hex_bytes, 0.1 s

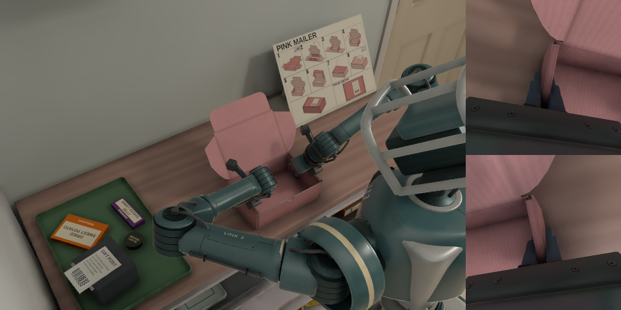R 196 996 1005, -26 88 39, 84 1 54, 9. L 9 987 881, -29 85 45, 83 -1 55, 9. Base. Camera 1021, 0 68 74, 100 0 0

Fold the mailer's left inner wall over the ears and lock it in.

800800800800800800EF2800800800800800800F16800800800
